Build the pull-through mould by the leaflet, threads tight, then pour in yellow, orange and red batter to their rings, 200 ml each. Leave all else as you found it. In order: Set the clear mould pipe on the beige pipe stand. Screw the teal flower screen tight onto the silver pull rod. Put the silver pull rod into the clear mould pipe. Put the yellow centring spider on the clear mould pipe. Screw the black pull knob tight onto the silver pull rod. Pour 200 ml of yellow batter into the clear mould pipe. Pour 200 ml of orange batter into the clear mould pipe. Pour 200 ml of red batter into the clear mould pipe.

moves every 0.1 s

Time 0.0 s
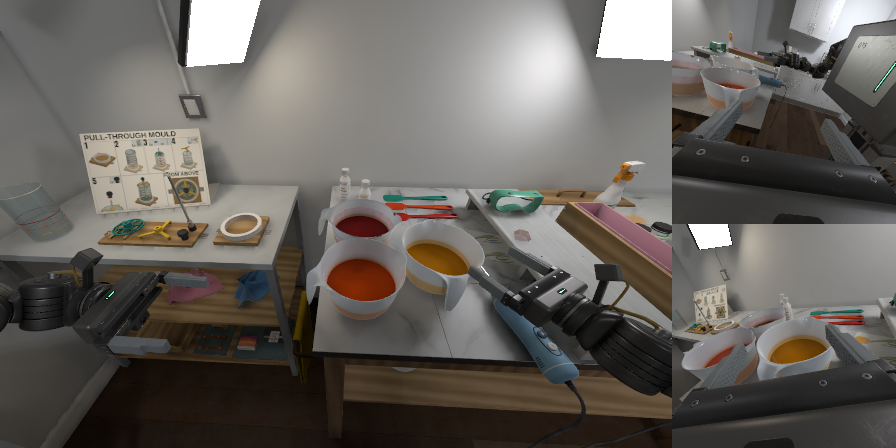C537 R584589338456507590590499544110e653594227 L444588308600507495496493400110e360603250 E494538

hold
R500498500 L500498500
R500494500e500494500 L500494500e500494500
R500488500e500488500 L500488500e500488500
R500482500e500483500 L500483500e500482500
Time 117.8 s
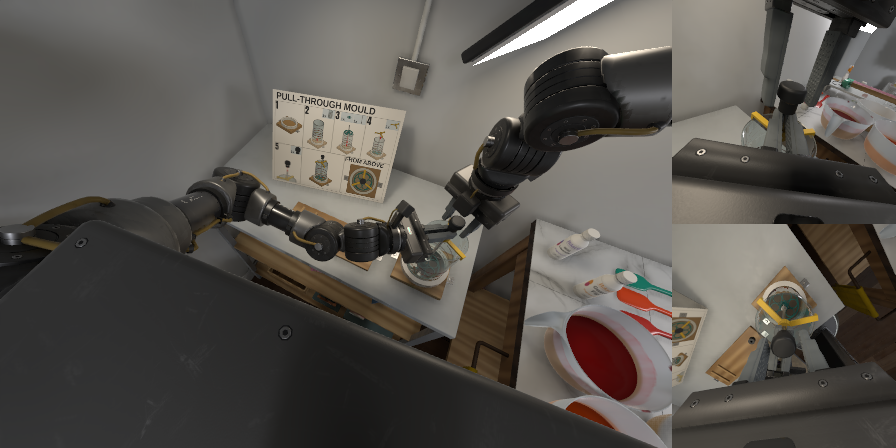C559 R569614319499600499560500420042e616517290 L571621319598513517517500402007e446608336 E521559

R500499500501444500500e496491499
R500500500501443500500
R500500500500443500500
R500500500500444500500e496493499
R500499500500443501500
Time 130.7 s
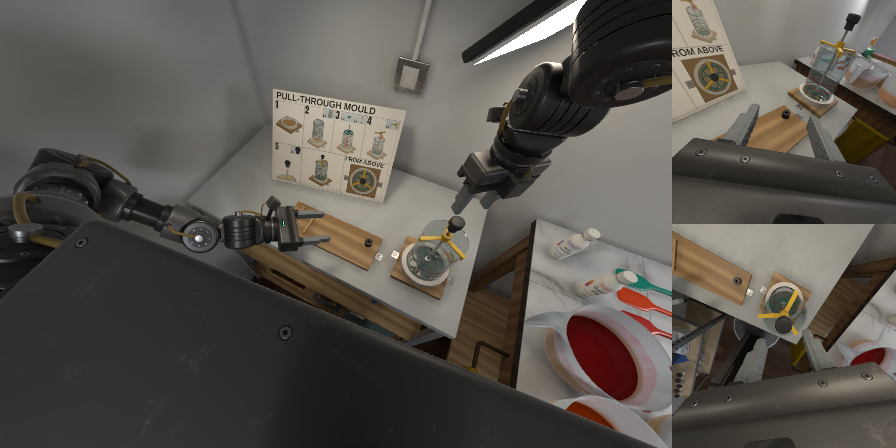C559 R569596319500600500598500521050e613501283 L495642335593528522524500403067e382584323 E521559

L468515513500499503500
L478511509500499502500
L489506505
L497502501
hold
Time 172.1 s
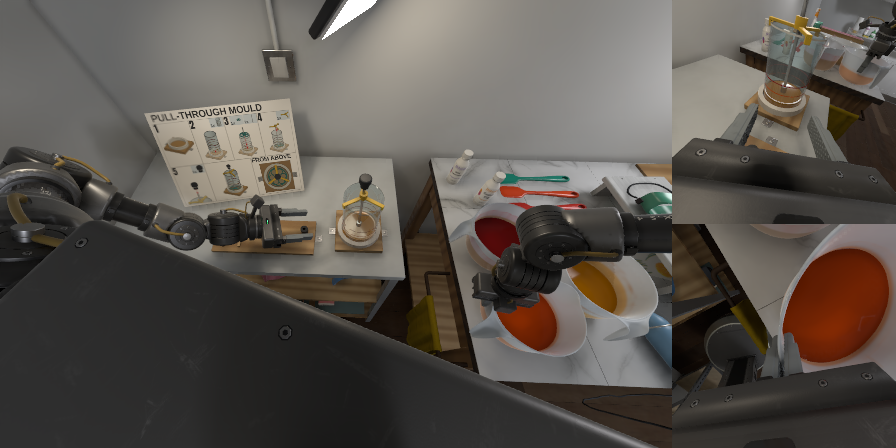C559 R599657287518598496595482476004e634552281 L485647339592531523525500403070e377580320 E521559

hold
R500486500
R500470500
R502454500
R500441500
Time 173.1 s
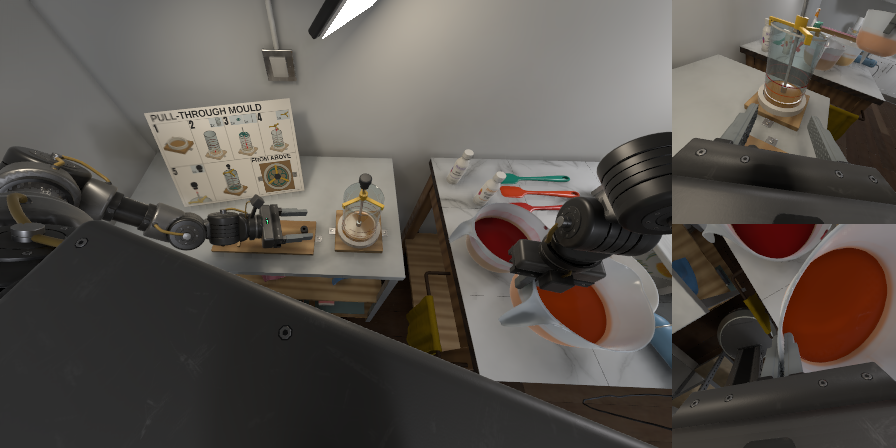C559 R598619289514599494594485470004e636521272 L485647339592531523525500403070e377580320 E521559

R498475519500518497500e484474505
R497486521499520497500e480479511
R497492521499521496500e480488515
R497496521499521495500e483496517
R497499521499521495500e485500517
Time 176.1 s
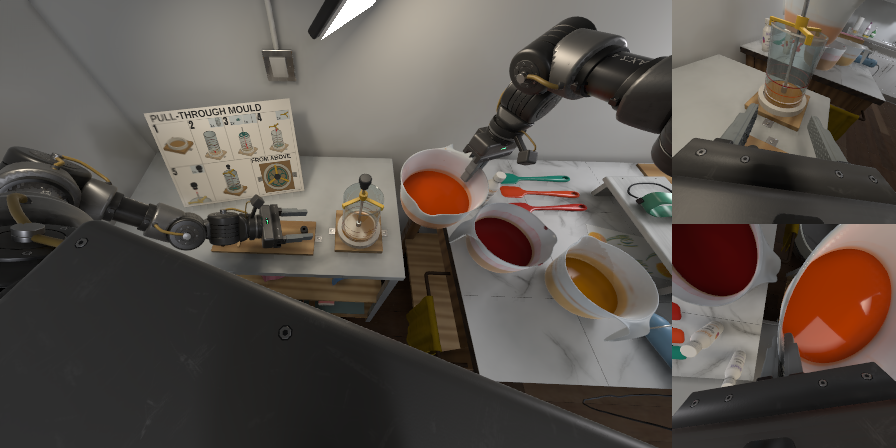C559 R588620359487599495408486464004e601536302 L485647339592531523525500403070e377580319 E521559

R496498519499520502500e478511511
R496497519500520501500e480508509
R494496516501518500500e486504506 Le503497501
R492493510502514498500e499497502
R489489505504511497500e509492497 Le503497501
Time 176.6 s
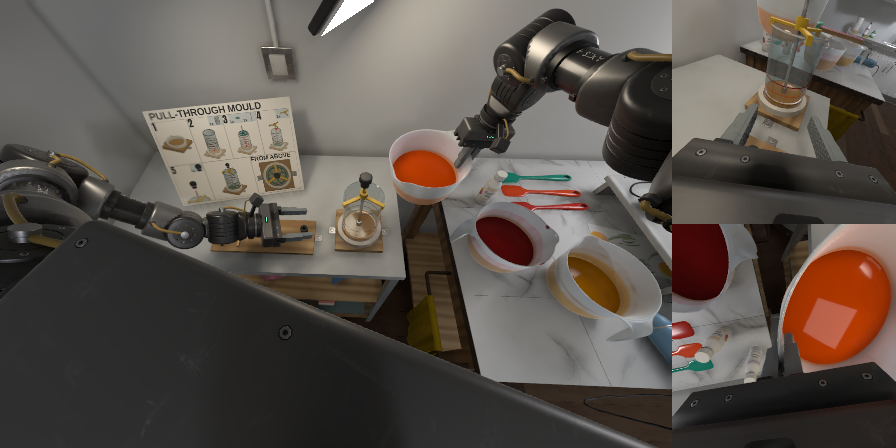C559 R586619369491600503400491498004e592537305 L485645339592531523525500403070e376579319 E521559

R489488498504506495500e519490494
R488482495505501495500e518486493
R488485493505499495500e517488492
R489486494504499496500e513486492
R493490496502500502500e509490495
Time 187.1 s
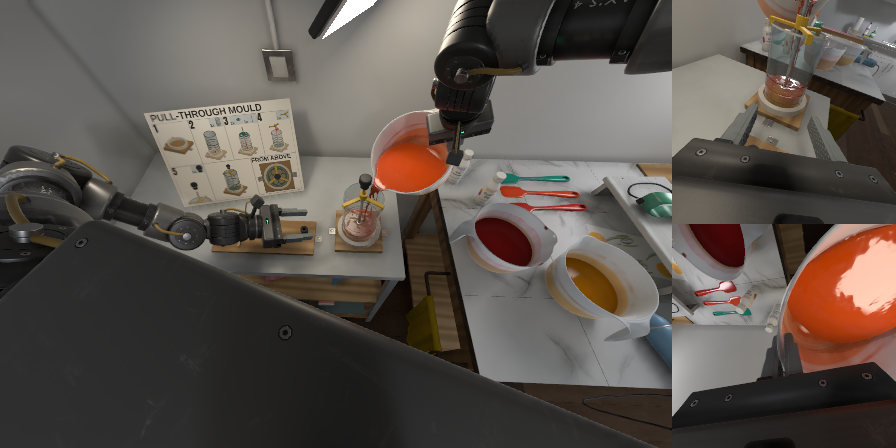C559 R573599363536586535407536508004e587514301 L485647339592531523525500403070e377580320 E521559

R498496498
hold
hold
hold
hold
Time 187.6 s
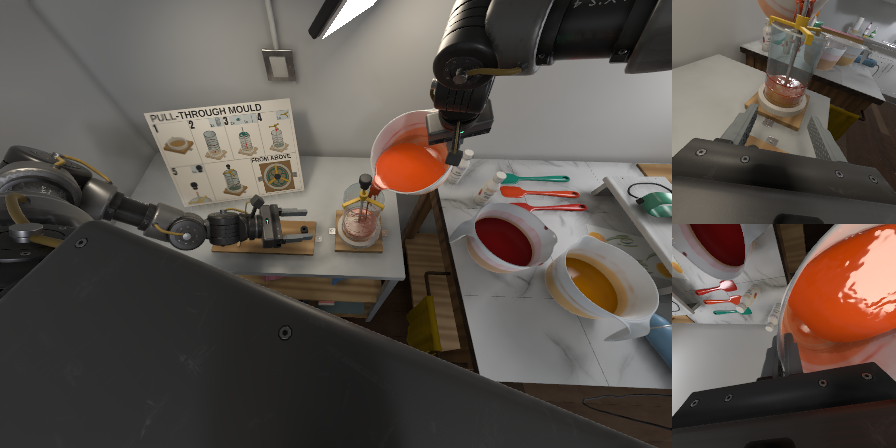C559 R573599363536586536407536508004e587514301 L485647339592531523525500403070e377580320 E521559

hold
hold
hold
hold
hold
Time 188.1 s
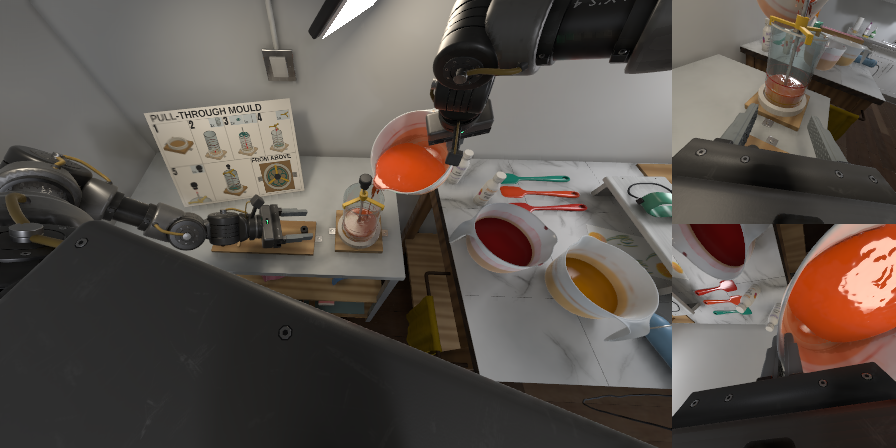C559 R573599363536586536407536508004e587514301 L485647339592531523525500403070e377580320 E521559

hold
hold
hold
hold
hold
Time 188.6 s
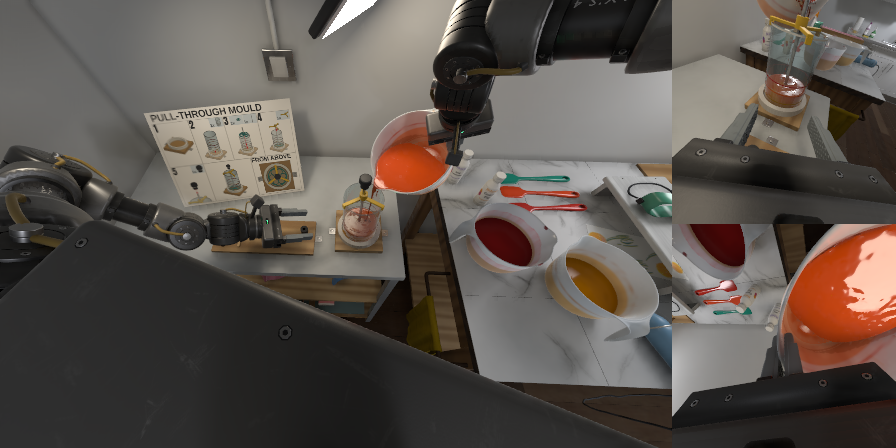C559 R573599363536586536407536508004e587514301 L485647339592531523525500403070e377580320 E521559

hold
hold
R502503501498500506500
R505510503495500511500
R507512504494500512500
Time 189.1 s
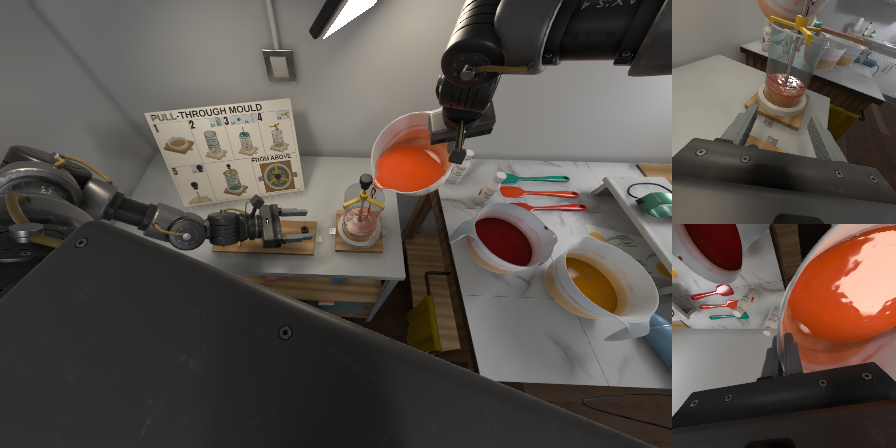C559 R574601364531590532405530507004e590516301 L485647339592531523525500403070e378580320 E521559

R506511503495500511500
R504511502495500511500
R503511501495500511500
R502509501496500510500
R501508501497500509500
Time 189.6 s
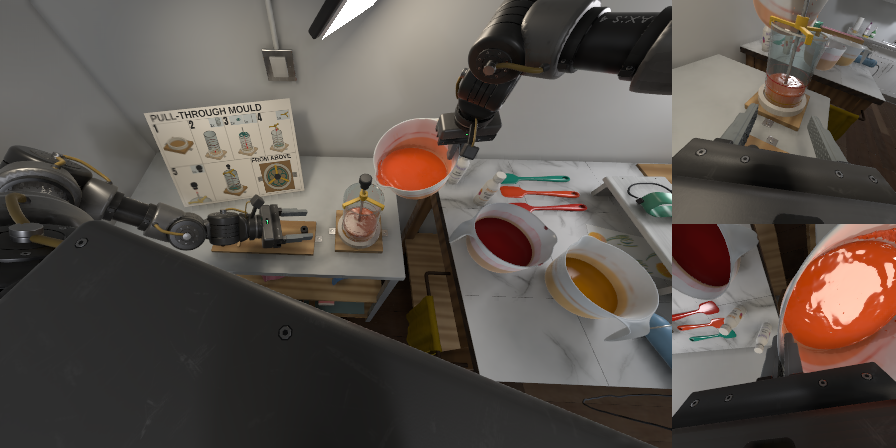C559 R577609366515596522401515504004e596522301 L485647339592531523525500403070e377580320 E521559

R501508500497500509500
R501506499497501508500
R501504498497501507500
R500504500497500507500
R499503499498500506500
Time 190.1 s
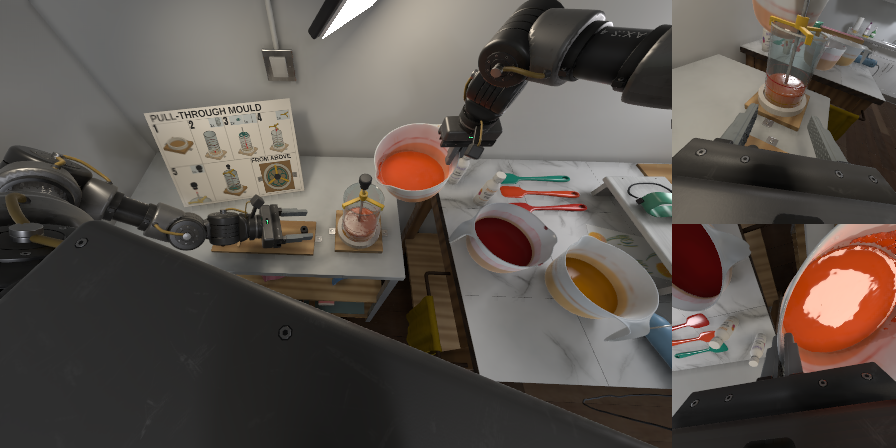C559 R577614366505599515400505504004e598527302 L485647339592531523525500403070e377580320 E521559

R499502500499500505500
hold
R499497499
hold
R498496498500500503500
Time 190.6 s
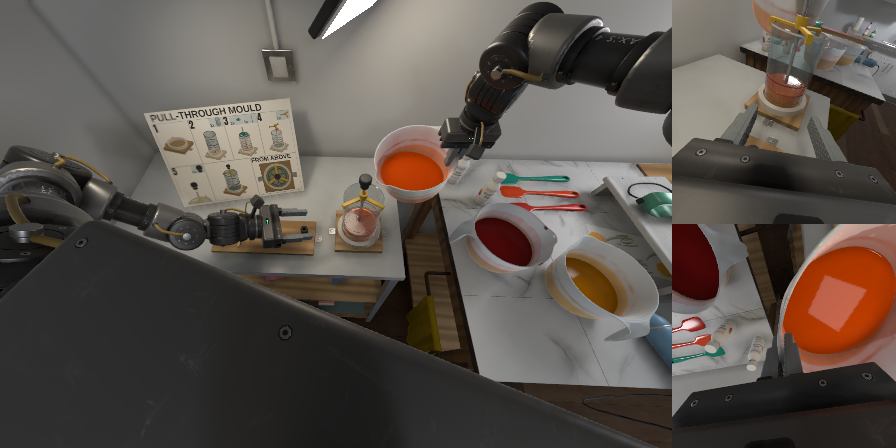C559 R577615366503599514400503504004e598529302 L485647339592531523525500403070e377580320 E521559

R499496499
hold
hold
hold
hold
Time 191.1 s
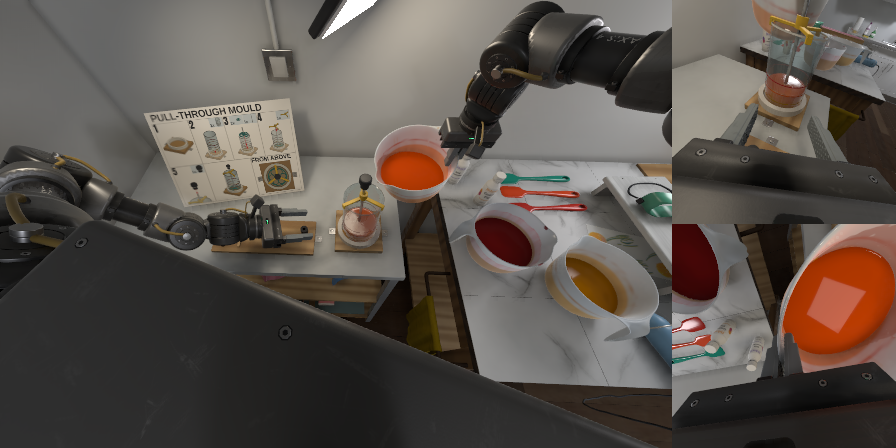C559 R577615366503599514400502504004e598529302 L485647339592531523525500403070e377580320 E521559

hold
hold
hold
hold
hold
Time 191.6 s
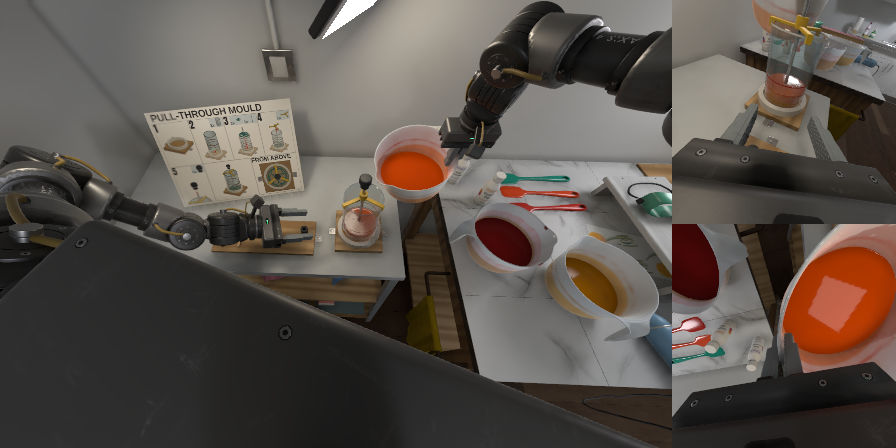C559 R577615366503599514400502504004e598529302 L485647339592531523525500403070e377580320 E521559

hold
R507500500497501508500
R515501502494501512500
R520502503493499513500
R519502501494495512500
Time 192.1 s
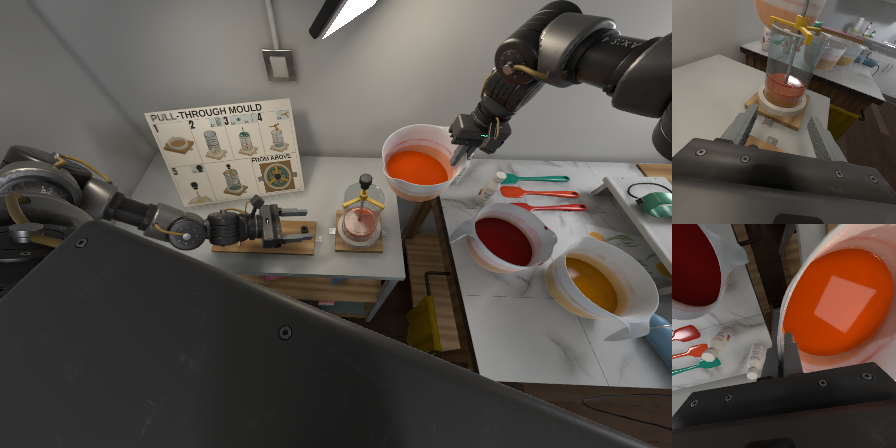C559 R582616367491599505400491503004e598532303 L485647339592531523525500403070e377580320 E521559

R515500493496489510500
R510498485498484507500
R506496478499481504500
R504495477500479503500e514486492
R503495476500478503500e515485491
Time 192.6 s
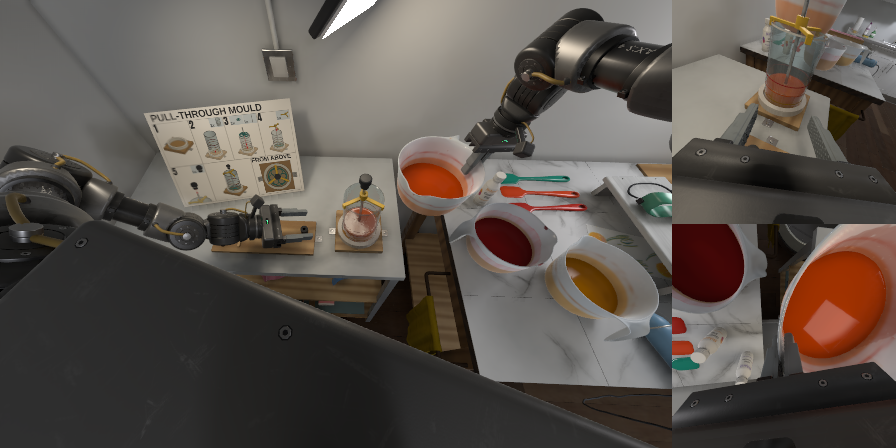C559 R588617360484599496405483474004e602531301 L485647339592531523525500403070e377580320 E521559

R502495476500478504500e513486492
R501494476500478503500
R502494475500478503500
R502495475499478503500e511493493
R502496475498478503500e508495495
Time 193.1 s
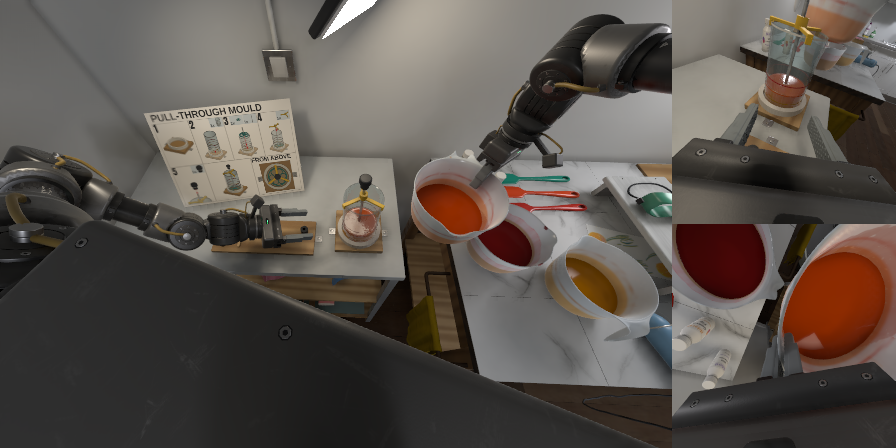C559 R590616348486598490425483437004e610524296 L485647339592531523525500403070e377580320 E521559

R503495476499479502500e508492494
R503495476499479502500e507491494
R503496475498478502500e507496495
R503495475498478502500e508496494
R502494476499478502500e507494494
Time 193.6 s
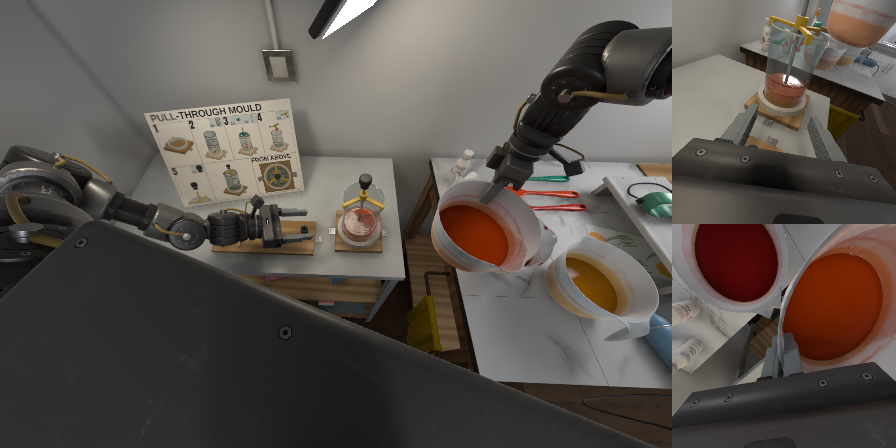C559 R592615336492599486457484411004e615520291 L485647339592531523525500403070e377580320 E521559

R502495476498478502500
R502496475497478502500
R502496476497478501500e504497496
R502494476498478501500e505499496
R503495476498478501500
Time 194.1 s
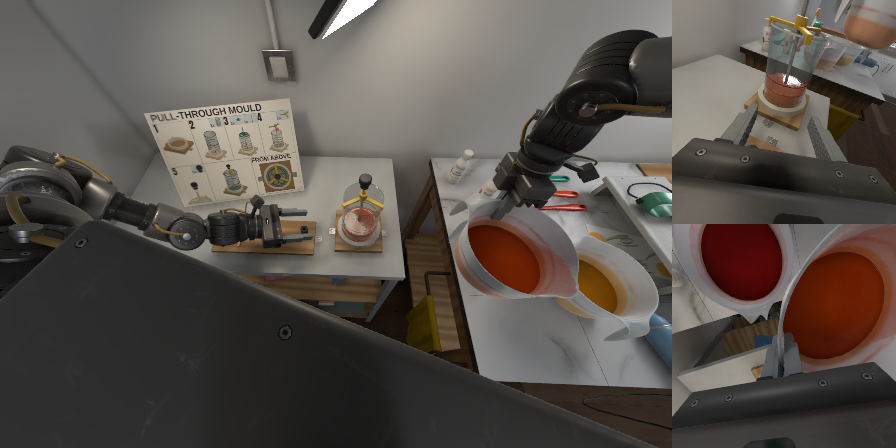C559 R593615324498599484498484401004e621517286 L485647339592531523525500403070e377580320 E521559

R503495476498478501500
R503496476497478500500
R504496477497479499500
R504496478497479499500
R503496477497478499500
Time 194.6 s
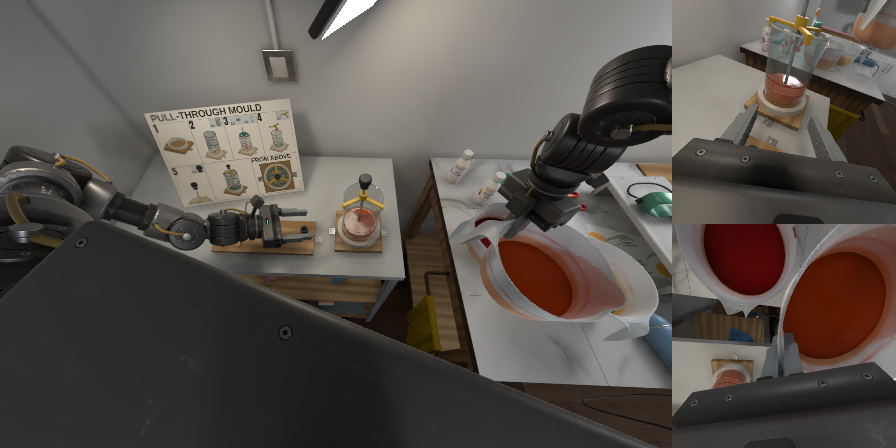C559 R595614312504599486538486408004e625513280 L485647339592531523525500403070e377580320 E521559

R503496477497478499500e495489497
R503494477498478499500e494488497
R503493477498478499500e500496496
R503494477498478499500e505504496
R503496477498478499500e503503496
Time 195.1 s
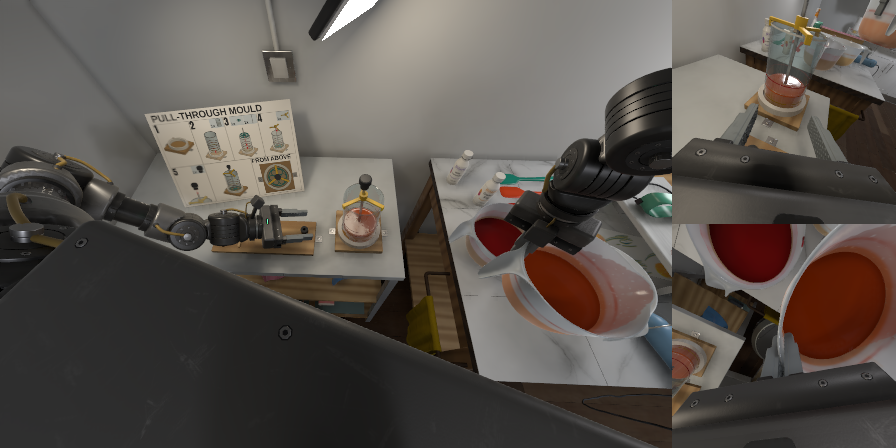C559 R597614301510599490572486432004e629511275 L485648339592531523525500403070e377581320 E521559

R503497477499478499500e499499497
R503499476498478497500e498499498 Le497502499
R503504478497479496500e498503501
R502513479497480496500e498510506
R502528485498485497500e499522514
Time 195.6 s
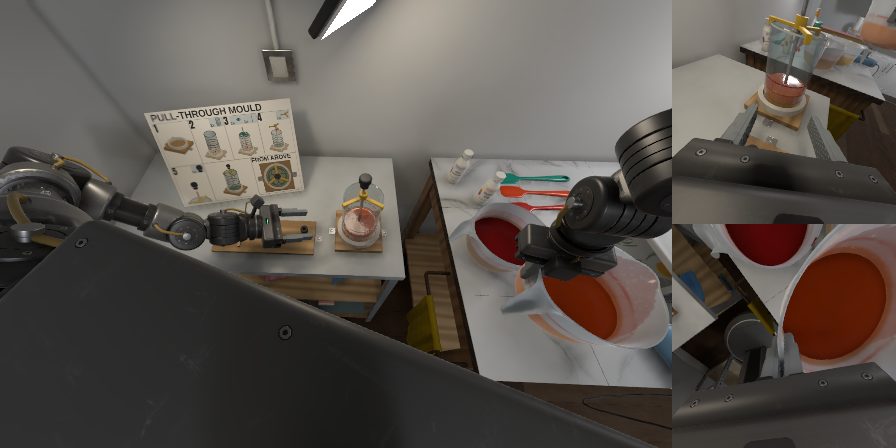C559 R598616290515599495593484467004e633513272 L485647339592531524525500403070e377580320 E521559

R502541489498490498500e498535519
R502548494498495498500e495542522
R501550498e496550520
R499549499e497553516
R499546499e496549512
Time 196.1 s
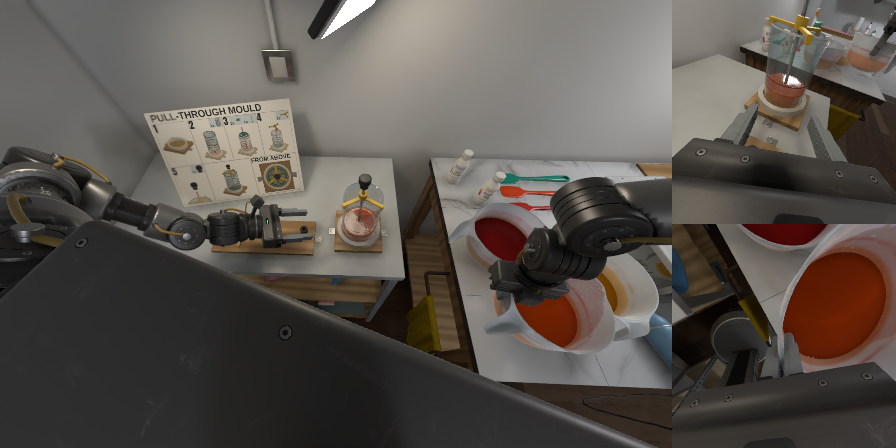C559 R598642287515599495596485477004e635537278 L485647339592531523525500403070e377580320 E521559

R499536499e493536511
R500524499e492521510
R500515500e493514508
R500509500e495512505
Re495507505
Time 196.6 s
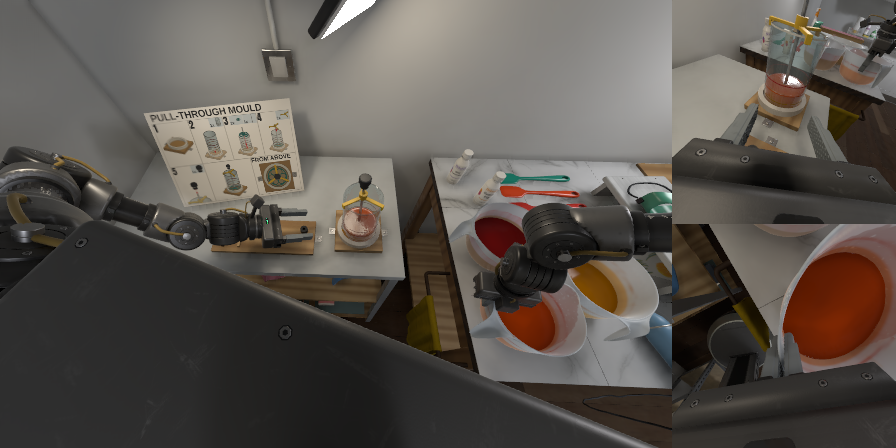C559 R599656287516599495596483476004e635551280 L485647339592531523525500403070e377580320 E521559

hold
R500499499
hold
hold
hold
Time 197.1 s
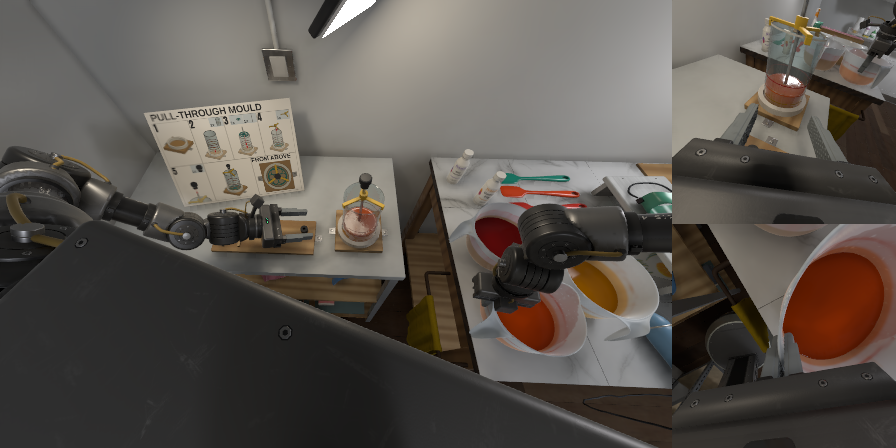C559 R599656287517598495596483476004e634551280 L485647339592531523525500403070e377580320 E521559

R500498501499501500500
hold
R500498499499500500500
hold
R500500499500499499532
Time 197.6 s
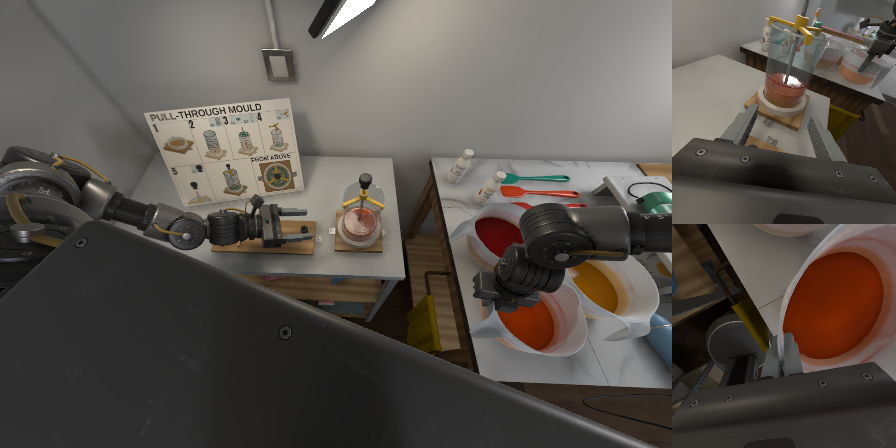C559 R599656287516599495596483476004e635551280 L485647339592531523525500403070e377580320 E521559

hold
R500500500500500500500
hold
hold
hold
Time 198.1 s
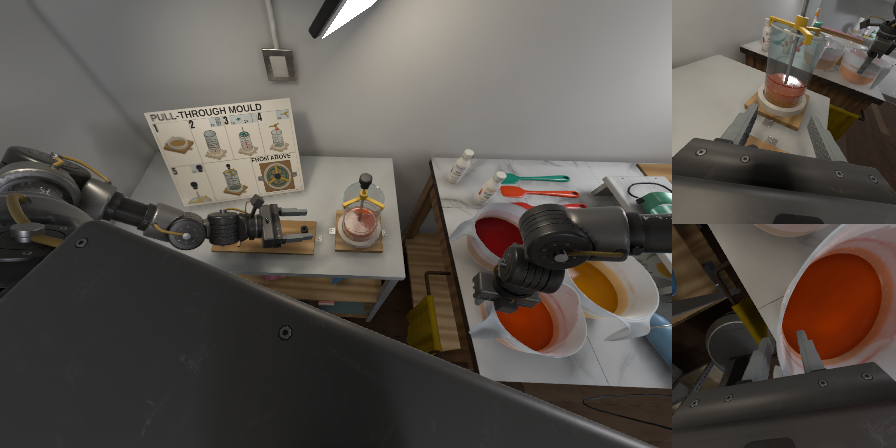C559 R599656287516599495596483476036e635551280 L485647339592531523525500403070e377580320 E521559

hold
hold
hold
hold
R501500500500500499500
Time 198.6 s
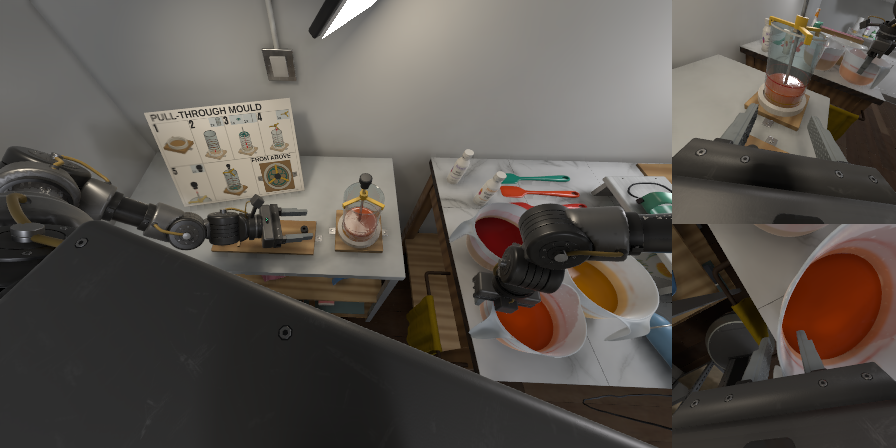C559 R599656287516599495596483476036e635551280 L485647339592531523525500403070e377580320 E521559

hold
hold
R498489500
R496477501
R494466502
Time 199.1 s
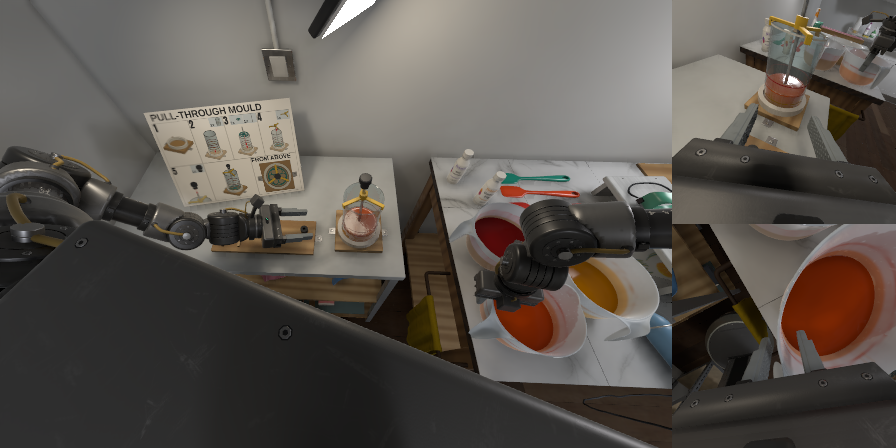C559 R598652287517598495595482476036e634548281 L485647339592531523525500403070e377580320 E521559

R492459502
R492455506
R494457513500502500500e491460501
R498465527500506500500
R502475542500509500500
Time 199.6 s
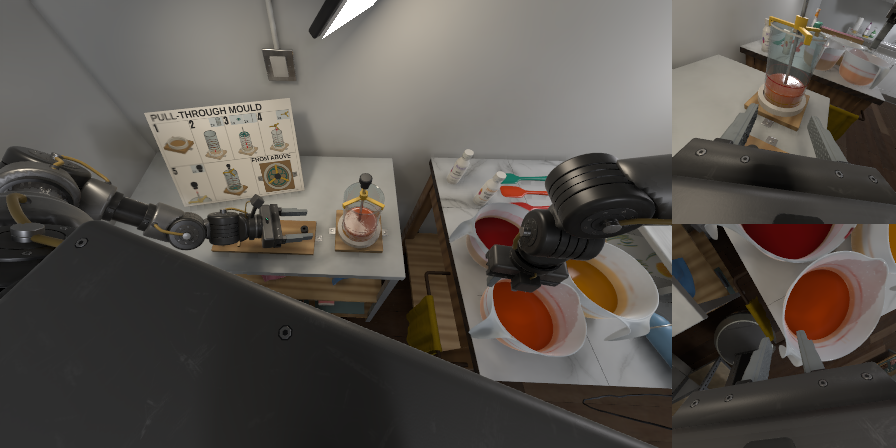C559 R595630294517598495594482472036e631529282 L485647339592531523525500403070e377580320 E521559

R506486551500510500500
R508494555500511500500
R509498556500511500500
R508498556500511500500
R508498555500511499500e472503522
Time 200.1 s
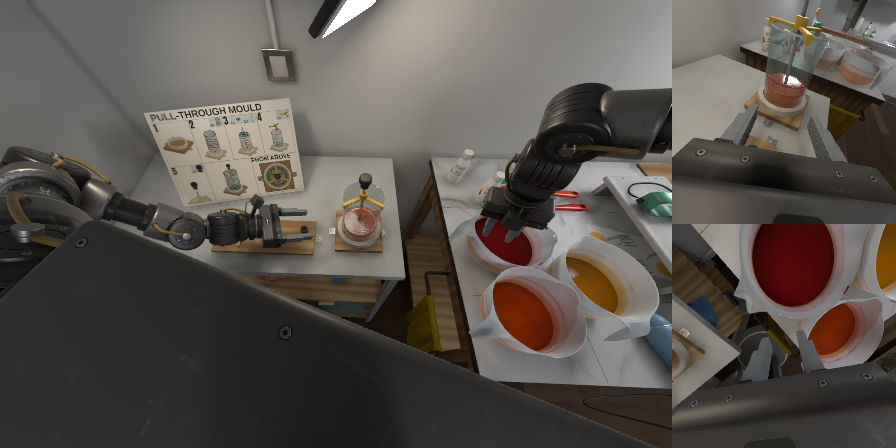C559 R599626322515598491587482455036e623528288 L485647339592531524525500403070e377580320 E521559

R508498556501512499500e467505524
R508500556501512499500e463510525
R509504552501510500500
R509516536501507500500
R508528519501504499500
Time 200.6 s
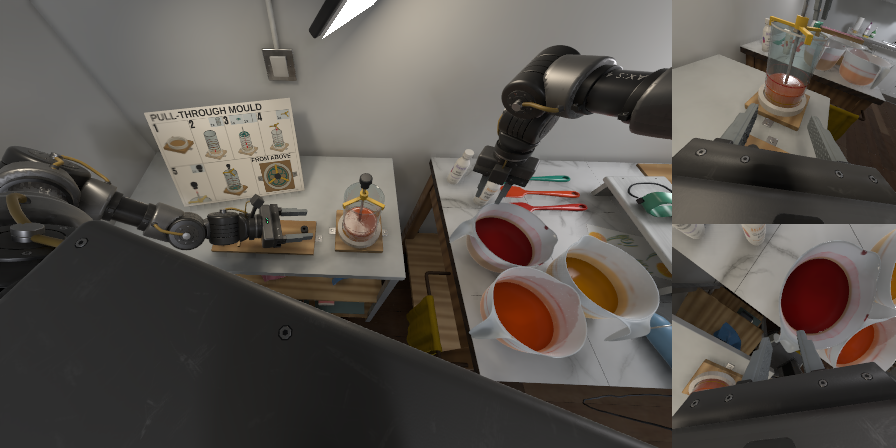C559 R603628348513598488577482439036e605535300 L485647339592531524525500403070e377580320 E521559

R507531505501502499500
R506526499
R503516497
hold
hold
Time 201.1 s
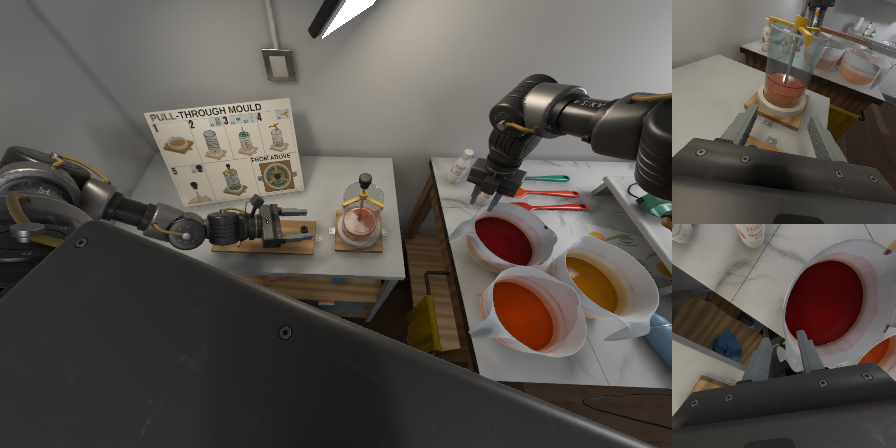C559 R605639349514598489576482437036e603543302 L485647339592531523525500403070e377580320 E521559

hold
R502508498
R503517496
R504523495499500500500
R504523497
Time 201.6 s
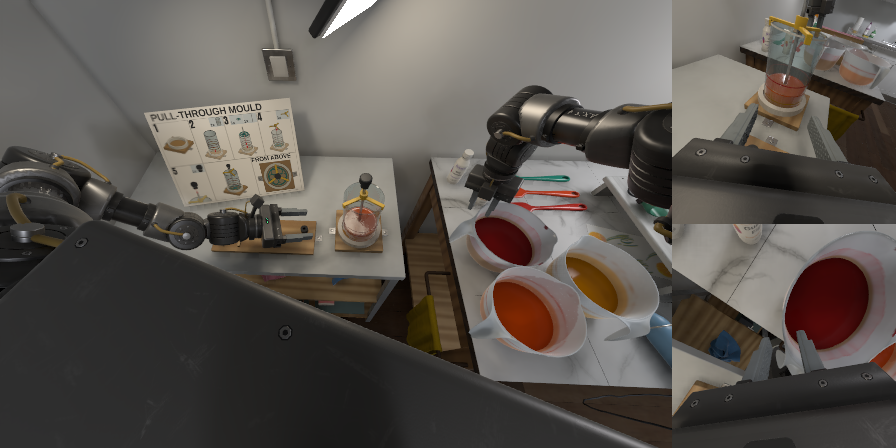C559 R606644348514598489576482437036e604547302 L485647339592531523525500403070e377580320 E521559

R503524497
R503523497
R503520497
R503518498
R502510499e501513498
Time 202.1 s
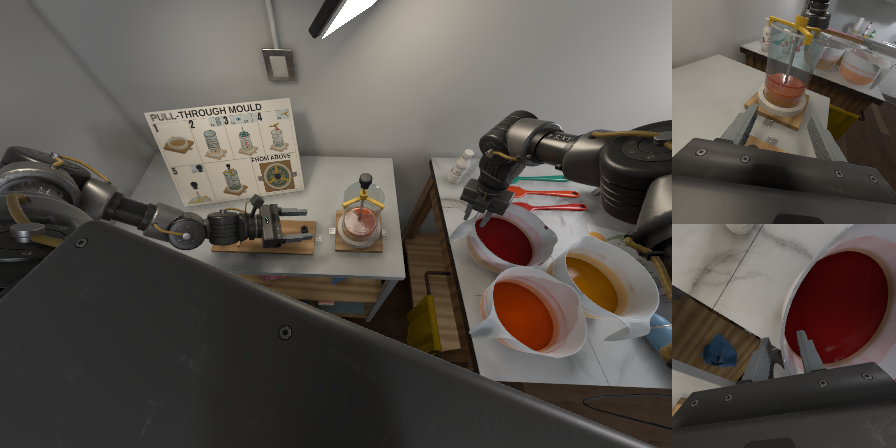C559 R608656347514598488576482437036e603556302 L485647339592531523525500403070e377580320 E521559

R500504499e502507497
R500500500e501500499
hold
hold
R500500500500500500464
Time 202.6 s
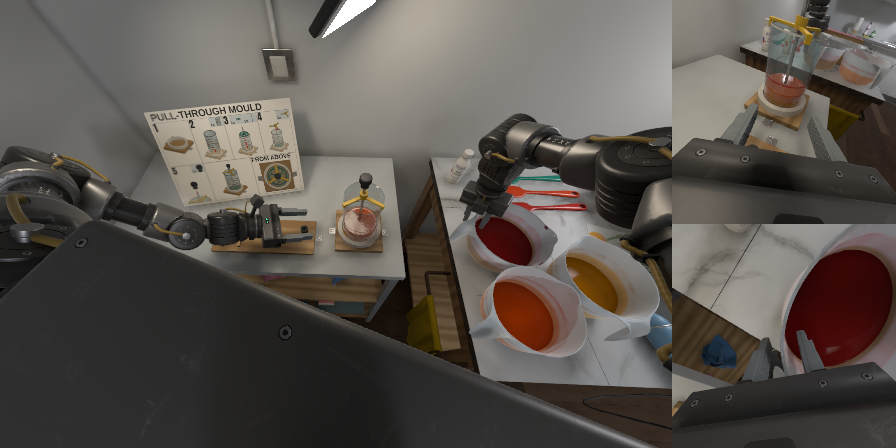C559 R608657346514598488576482437036e603557302 L485647339592531523525500403070e377580320 E521559

hold
hold
hold
hold
R500500500500500500500
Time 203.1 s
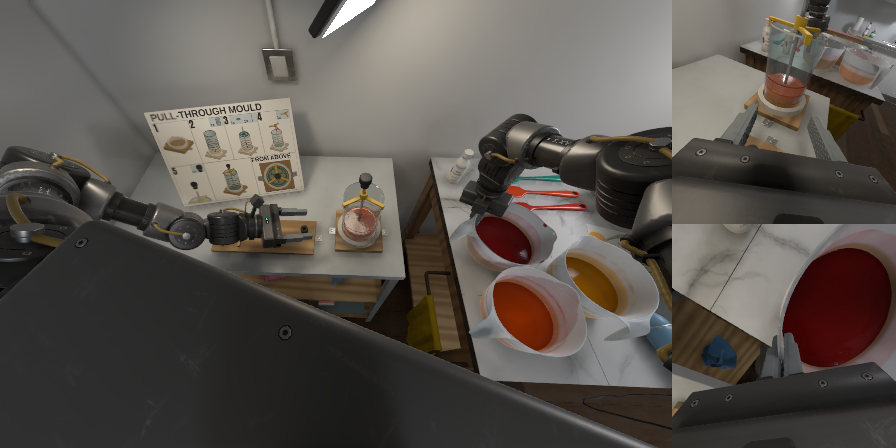C559 R608657347514598489576482437003e603557302 L485647339592531523525500403070e377580320 E521559

hold
hold
R500488500
R500474500
R502458499
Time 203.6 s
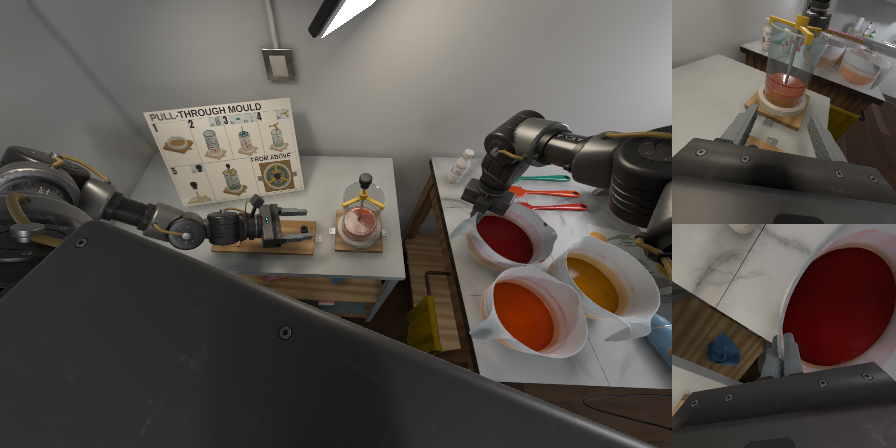C559 R607653346511599490576485437004e606554300 L485647339592531523525500403070e376580319 E521559

R501446497
R499442498
R498444499
R499449498498501498500e494461499
R500451498498503498500e492463499
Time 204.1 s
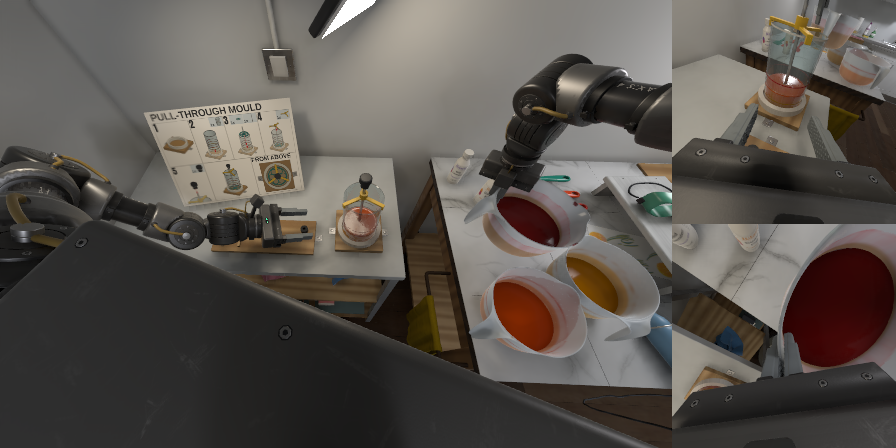C559 R607628346511599490576485436004e610535298 L485647339592531523525500403070e377580320 E521559

R499458496498508497500e489469500
R495466495498512497500e487475501
R492477494498516497500e487481502
R491485494498518497500e488487503
R492492493497519497500e490496504
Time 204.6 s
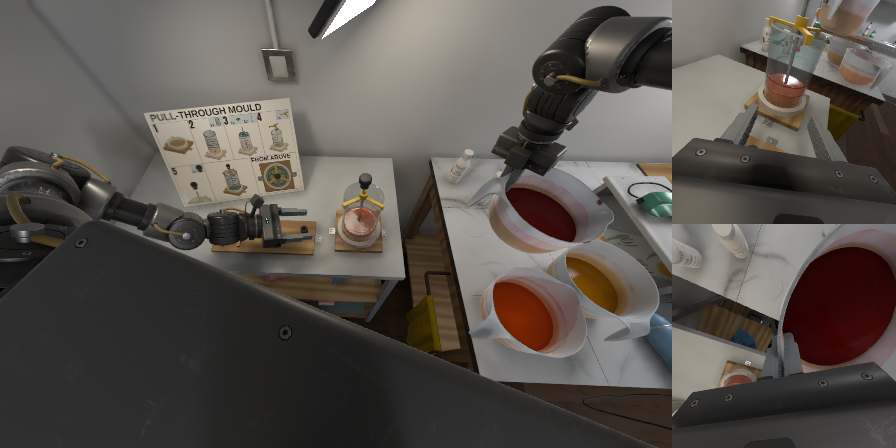C559 R604614345508599488558486420004e609524296 L485647339592531523525500403070e377580320 E521559

R493495493497519497500e491498504
R492497493497519498500e491497504
R491497493497519499500e492498504
R491497492496519498500e492500504
R490498493496519498500e491498504
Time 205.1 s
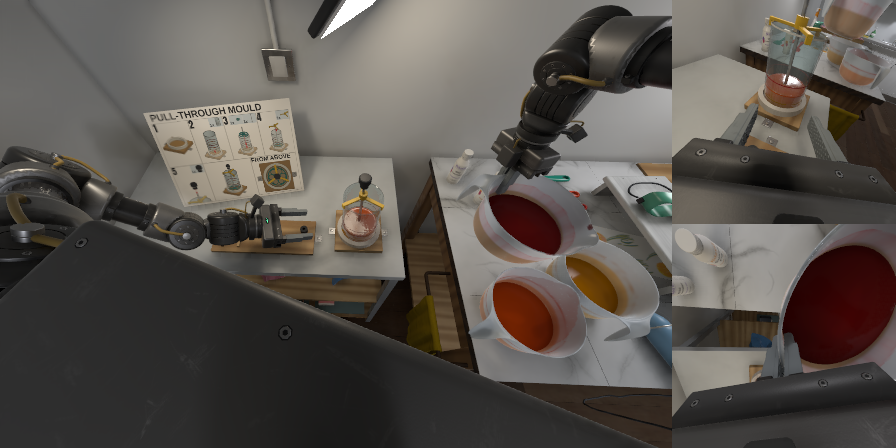C559 R600614343503599486525486404004e610524295 L485647339592531523525500403070e377580320 E521559

R491499494496519498500e492500504
R492499494496519499500e494503504
R492499494496518500500e496505504
R492498496496518500500e494502504
R492499497496519500500e491499505
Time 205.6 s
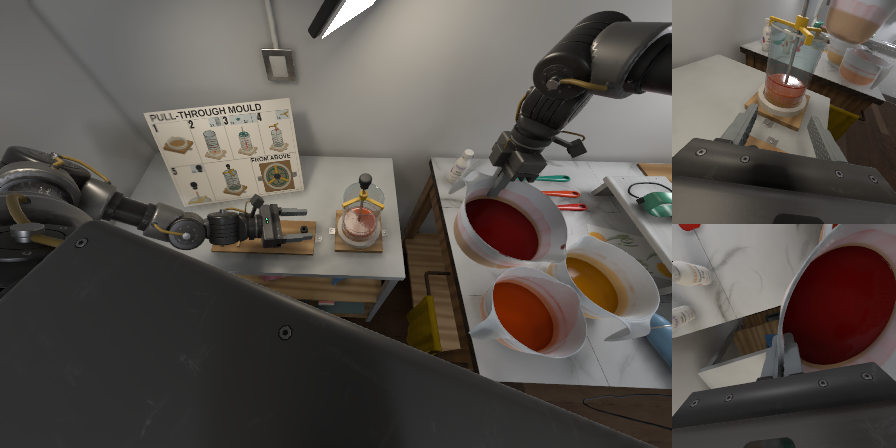C559 R596616342497599486489486402004e612525294 L485647339592531523525500403070e377580320 E521559

R492499498496519500500e492501505
R492498499496519500500e493505506
R493498501496519501500e494508506
R493499504495518501500e492506505
R494499505495518501500e491507506
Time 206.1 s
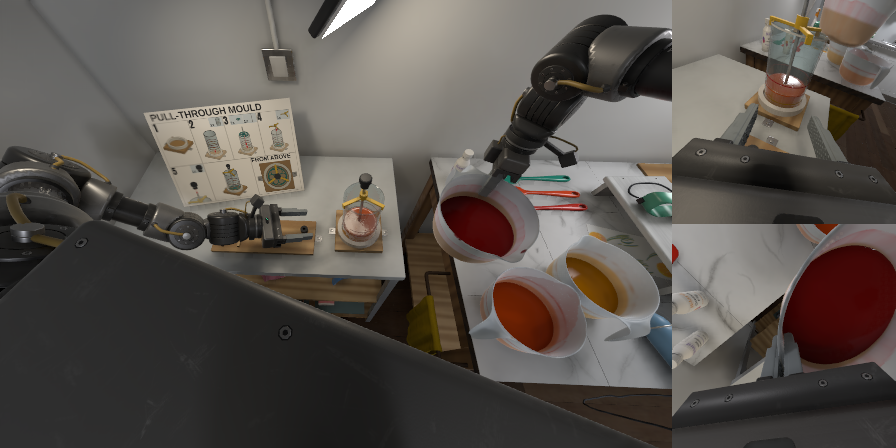C559 R593617344492599487455485412004e612528295 L485647339592531523525500403070e377580320 E521559

R494499508495519501500e487503507
R494499511496519502500e488502506
R495498513496518502500e487505507
R495498514496518502500e486507508
R495499515496519502500e485509509
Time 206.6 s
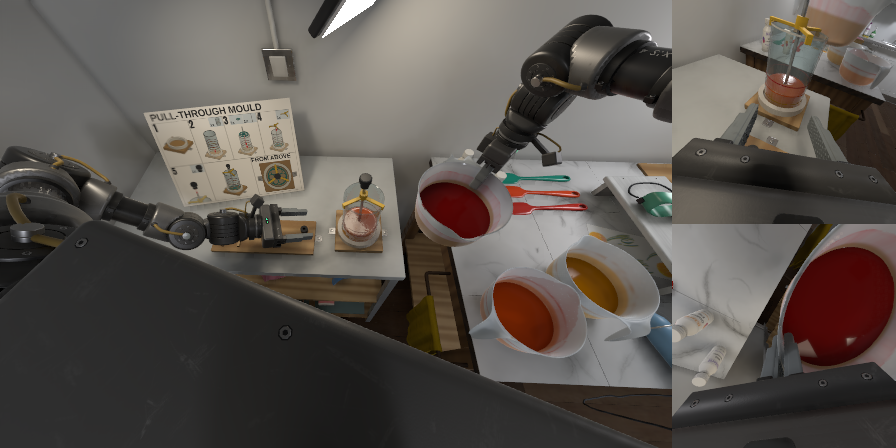C559 R590618351488599489427484434004e607531298 L485647339592531523525500403070e377580320 E521559

R495499516497519502500e486511509
R495498516497519502500e487510509
R495498515497519502500e486509508
R496498514497519502500e485510509
R495498515497518503500e484510509 Le502498499
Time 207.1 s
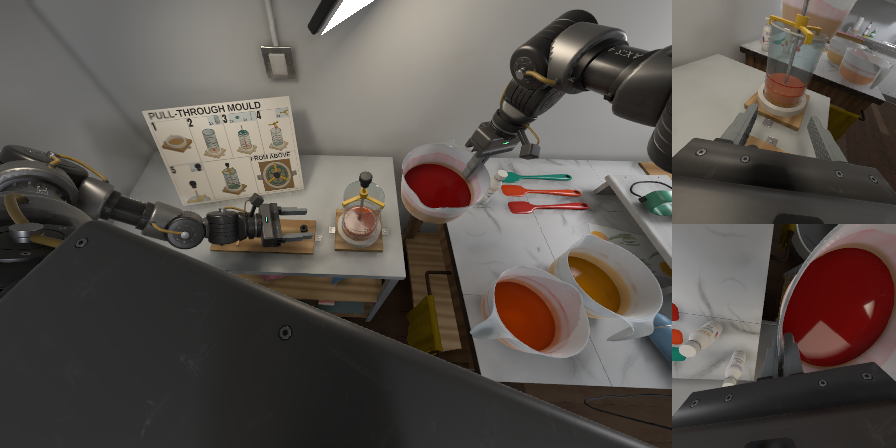C559 R589618360485599494408484465004e599535303 L485645339592531523525500403070e376579319 E521559

R495498516498518503500
R495498515499518502500
R494498512500517501500
R493495509501515500500
R491492504502511499500e518493494
